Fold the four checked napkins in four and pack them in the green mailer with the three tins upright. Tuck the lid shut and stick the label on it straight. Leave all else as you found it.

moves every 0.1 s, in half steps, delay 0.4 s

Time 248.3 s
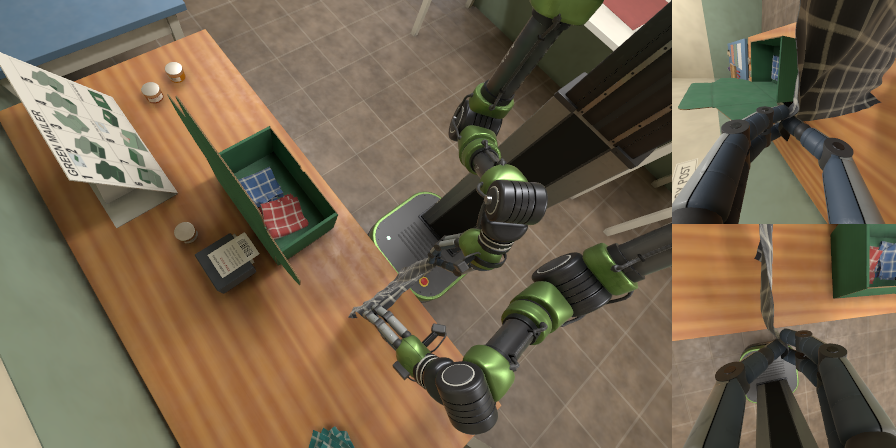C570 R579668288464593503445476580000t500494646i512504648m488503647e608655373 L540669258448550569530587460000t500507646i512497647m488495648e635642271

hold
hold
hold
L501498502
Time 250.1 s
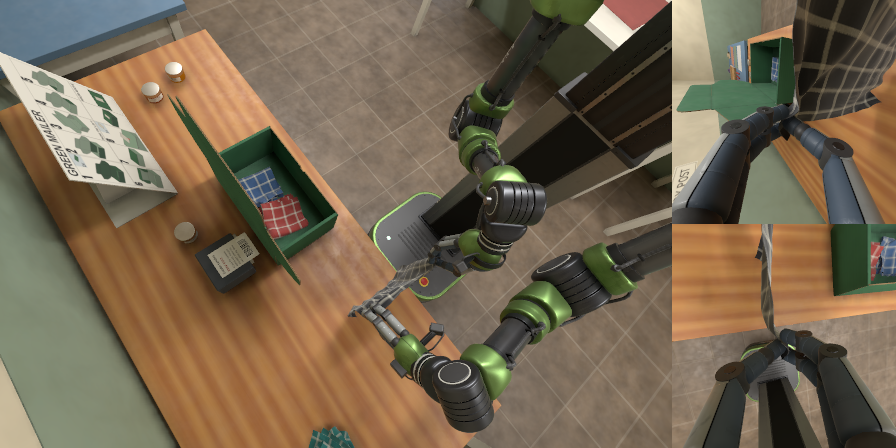C570 R578670289464593504445476580000t500494646i512504648m488503647e608656375 L538670259448550569530587460000t500507646i512497647m488495648e635642272

R475534536509502496500 L477534535
R476534533510502498500 L477534535
R476534533510502498500 L477536535
R476536533510502498500 L477536535
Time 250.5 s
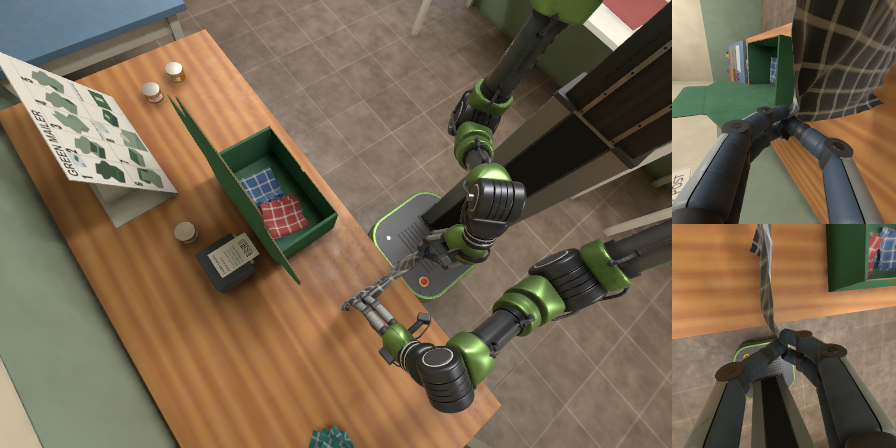C570 R574675295467594509445473579000t500494646i512504648m488503647e608656378 L534675265448550569530587460000t500507646i512497647m488495648e633642274

R476538533512502497500 L477538535
R478538533512502497500 L478536533
R478538533510502498500 L478536533
R478538533510502498500 L480536532
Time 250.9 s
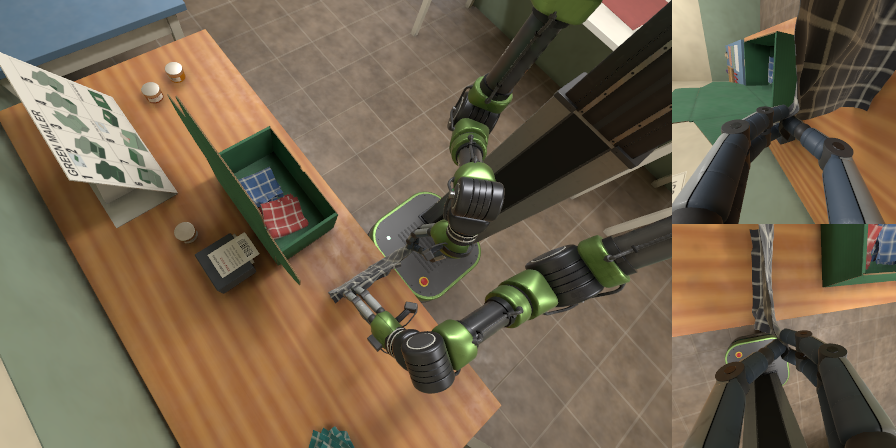C570 R570681301469594515445470578000t500494646i512504648m488503647e609656381 L530681271448550570530587460000t500507646i512497647m488495648e631642276

R478538533510502498500 L480538532
R477540531510502498500 L479540534
R477542531510502498500 L478542533
R477542531510502498500 L478542533
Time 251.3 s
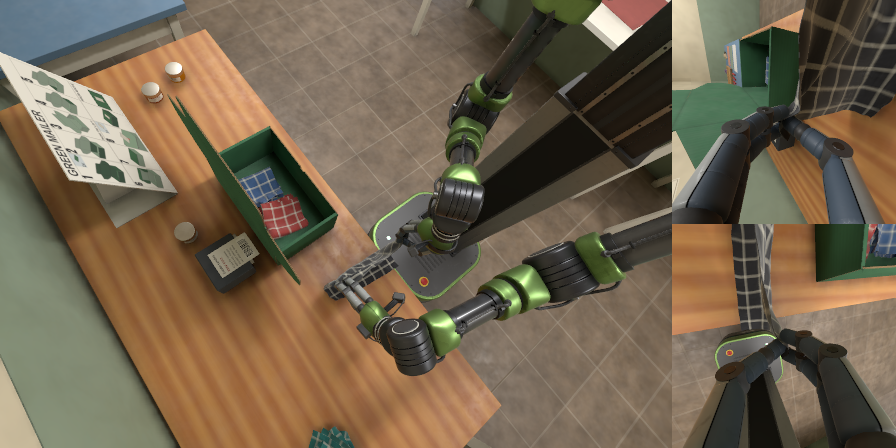C570 R566688306471593521445466577000t500494646i512504648m488503647e609656382 L526688276448550569530587460000t500507646i512497647m488495648e629640278

R479542530510502498500 L480540532
R481538529511502499500 L481536529
R483534526509502500500 L484534527
R486528522508500498500 L488528521
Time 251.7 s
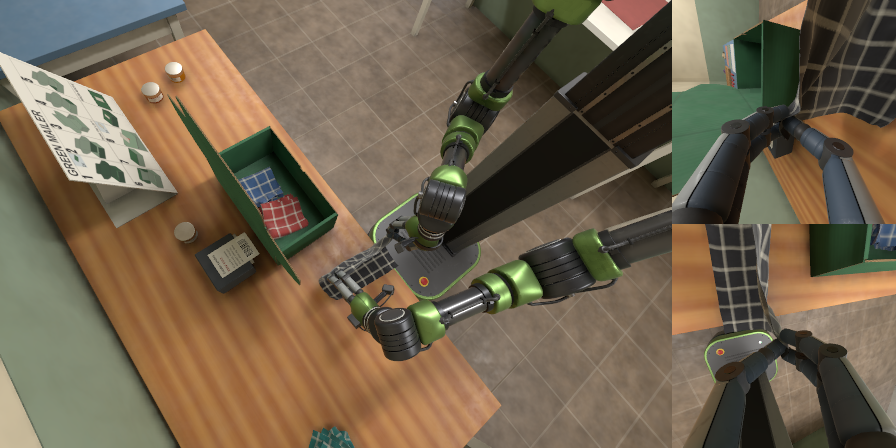C570 R562695311473593526446463575000t500494646i512504648m488503647e609656383 L522695282448550570530587460000t500507646i512497647m488495648e625639279

R491522518506500499500 L491522518
R494514512
hold
L501500502
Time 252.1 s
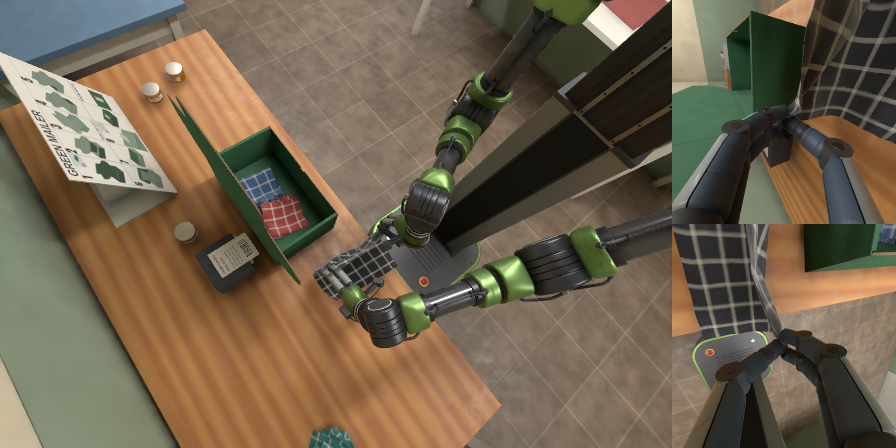C570 R558701316474591532446459574000t500494646i512504648m488503647e609656383 L518701286448550570530587460000t500507646i512497647m488495648e621636280

hold
hold
hold
hold
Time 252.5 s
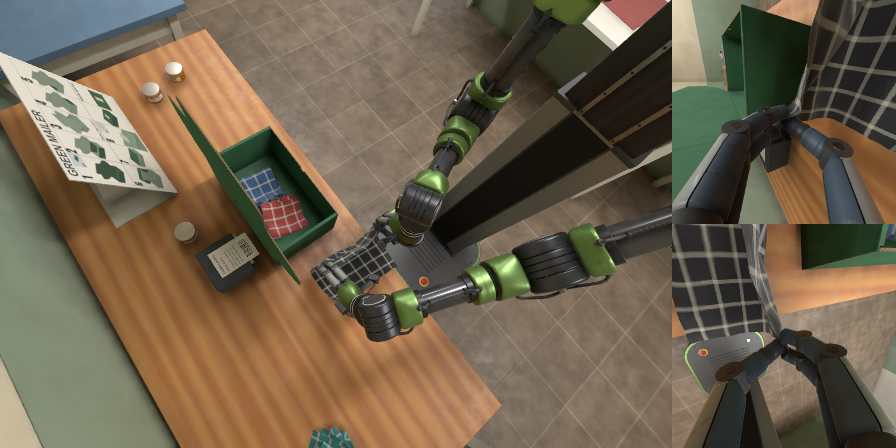C570 R557703318474591534446457573000t500494646i512504648m488503647e609656383 L517704288448550569530587460000t500507646i512497647m488495648e620635280

hold
R503498501 L503496501
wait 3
R506504495 L505502497
R508508489 L506508495
R512514483503500501500 L508514489497500499500
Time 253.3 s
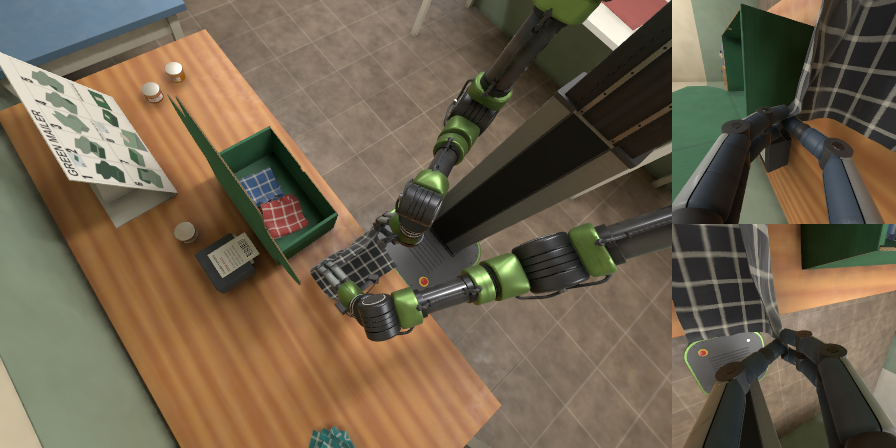C570 R557703318474590534446457573000t500494646i512504648m488503647e609656384 L517704288448550569530587460000t500507646i512497647m488495648e620635280

R513518481 L510518489
R515522480 L511520486496502497500
R516524477501500502500 L511522486
R516524477501500502500 L511522486496500497500
R518526476504500503500 L515526484
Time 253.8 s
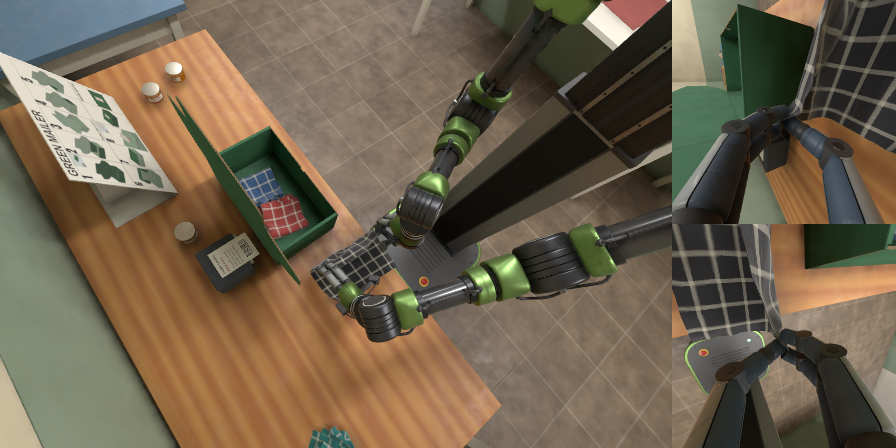C570 R558705316474590535446457572000t500494646i512504648m488503647e609656382 L518705287448550569530586460000t500507646i512497647m488495648e620635280

R519528475 L516526482496500497500
R522530472 L517528479496500497500
R523534469502500504500 L519530475496500497500
R524538467502500504500 L520534473496500497500
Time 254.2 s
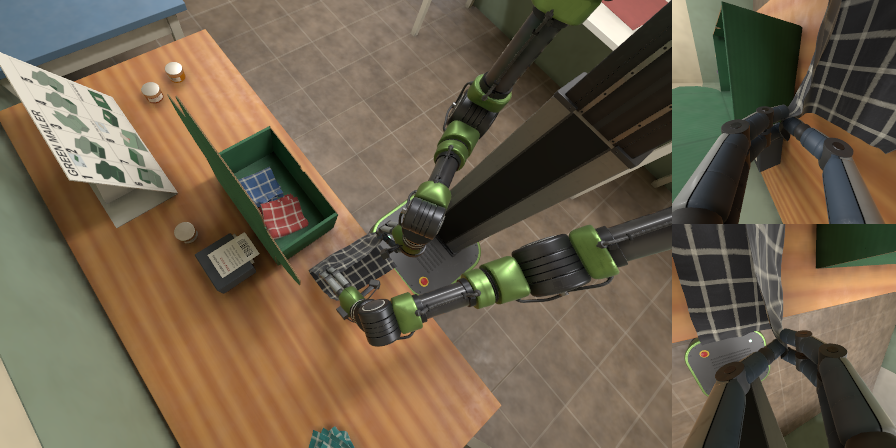C570 R560709312473590536446455572000t500494646i512504648m488503647e608656380 L519709284449552569531585458000t500507646i512497647m488495648e619634279

R526540466504500503500 L522536472496500497500
R527542467 L524534471495500498500
R525540468503500501500 L522532472
R524538471501500502500 L523530474496500497500
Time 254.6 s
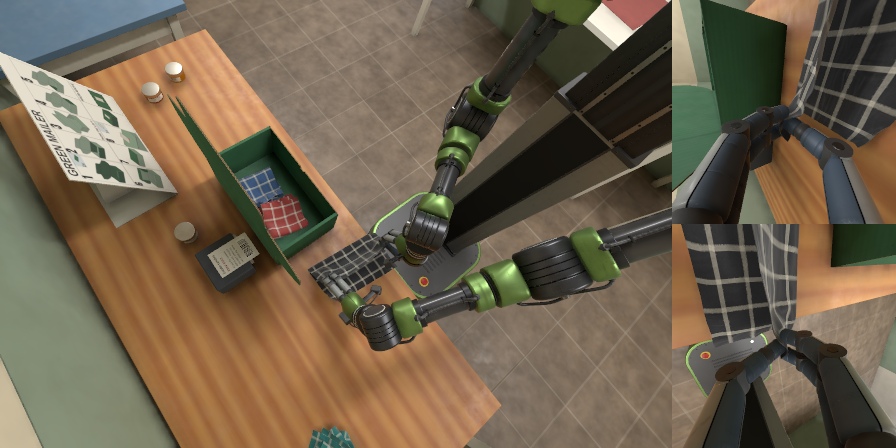C570 R564714308472588537447453571000t500494646i512504648m488503647e607656377 L522714281450554568532584457000t500507646i512497647m488495648e617632276

R521530475501500502500 L517522481
R517524479501500502500 L516516486
R510514489 L512508492497500499500e483478488
hold
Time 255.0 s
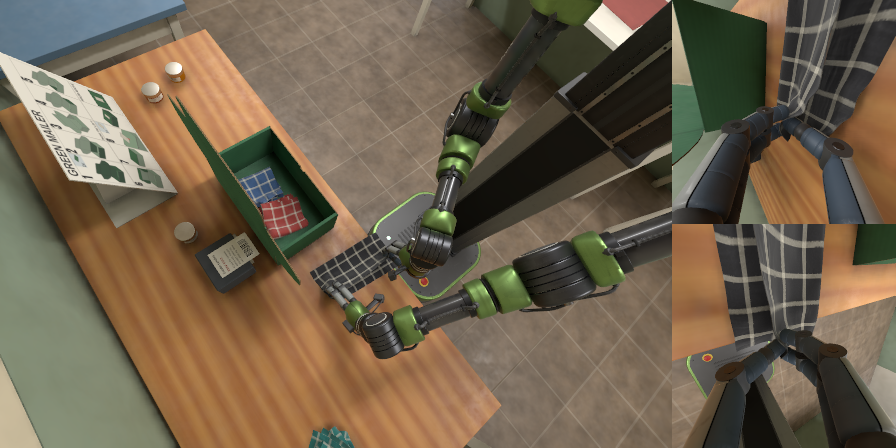C570 R568722302471587539448451570000t500494646i512504648m488503647e606655372 L525721276451556567533583455000t500507646i512497647m488495648e614627273

hold
hold
hold
hold
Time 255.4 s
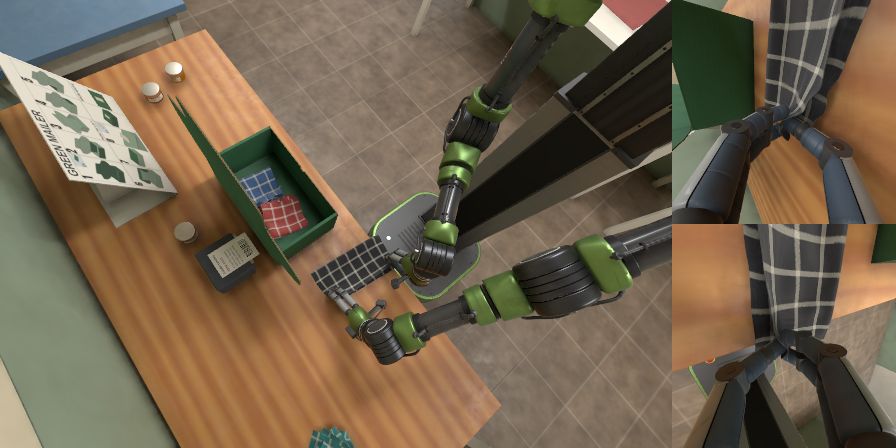C570 R570726299470587540448450570000t500494646i512504648m488503647e605655370 L527724273451557566534582454000t500507646i512497647m488495648e610622270

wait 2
Rt500507496i500493496m500495497 Lt500493496i500506497m500507496e508508503
Rt500501498i500500498m500502499 Lt500499498i500498498m500500498
Rt500496499i500505498m500507499 Lt500504499i500494499m500495498e513516505
R502500499t500495500i500506499m500507500 Lt500504500i500493499m500494499e510512502
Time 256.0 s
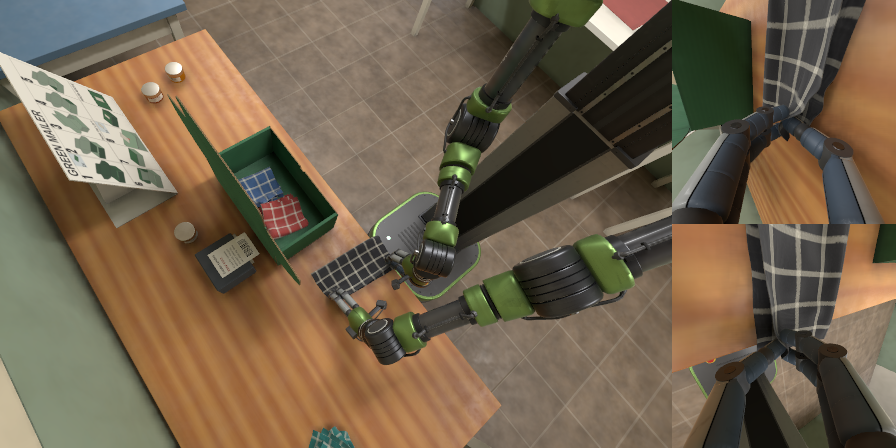C570 R570726299470587540448450570000t500494646i512504648m488503647e605655370 L527724273451557566534582454000t500507646i512497647m488495648e610622270

Ri500506500m500507500 Lt500505501i500494500e507508501
Ri500503500m500503500 Lt500502500i500497500e502500499
Ri500501500 Lm500499500e499498498
Rt500498500i500502500m500502500 Lt500502500i500498500m500498500e500498500
